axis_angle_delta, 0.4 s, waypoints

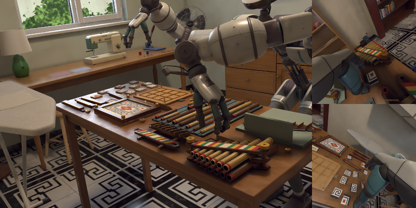R 584 -550 1063, 0 0 -100, 100 0 0, 119, tips 21 -14 152, 30 130 154, 6 130 155. L 843 292 868, 0 0 -100, 0 -100 0, 57, tips 21 -20 153, 30 -97 155, 6 -97 154. Base. Camera 1483 994 1265, -50 -81 -31, -82 56 -10

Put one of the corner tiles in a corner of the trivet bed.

right position: -0.1 0.0 0.0
left position: 1.3 0.7 -1.7; rotation: -0.01 -0.12 -0.99 1.4; gripper: 5.7; thumb: 0.0 0.1 0.0; index: 0.0 0.0 0.0; middle: 0.0 0.0 0.0
base: 0.0 0.0 0.0
